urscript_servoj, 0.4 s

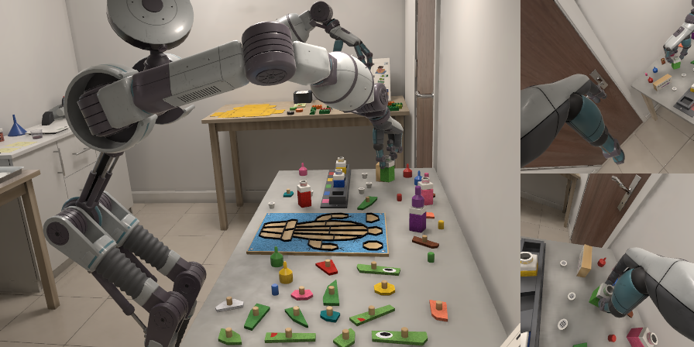R joints 140 11 -121 82 102 -30 16, 828 172 100, 0 0 -100, 61 79 0, 15, tips 22 32 153, 23 81 155, 9 54 83. L joints 117 81 -57 85 95 -81 -12, 700 635 355, 0 0 -100, -96 30 0, 119, tips 22 14 152, 30 -130 154, 6 -130 154. Torso joints 347. Base. Camera 766 -1417 557, -21 93 -29, 98 20 -8
servoj([2.4364, 0.1969, -2.1147, 1.4269, 1.7717, -0.5227, 0.2845]) # right
rq_move(222) # right
set_thumb([0.022, 0.032, 0.153]) # right
set_index([0.023, 0.081, 0.155]) # right
set_middle([0.009, 0.054, 0.083]) # right
servoj([2.0452, 1.4053, -0.9968, 1.4856, 1.6535, -1.4081, -0.2163]) # left
rq_move(0) # left
set_thumb([0.022, 0.014, 0.152]) # left
set_index([0.030, -0.130, 0.154]) # left
set_middle([0.006, -0.130, 0.154]) # left
set_torso([0.347])
set_base([0.000, 0.000, 0.0000])

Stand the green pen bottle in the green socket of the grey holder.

servoj([2.5938, 0.1393, -2.2203, 1.6427, 1.3606, -0.5833, 1.1335]) # right
rq_move(253) # right
set_thumb([0.023, 0.043, 0.151]) # right
set_index([0.024, 0.071, 0.152]) # right
set_middle([0.009, 0.055, 0.079]) # right
servoj([2.0434, 1.4050, -0.9980, 1.4875, 1.6519, -1.4063, -0.2148]) # left
set_torso([0.348])
set_base([0.000, 0.000, -0.0001])
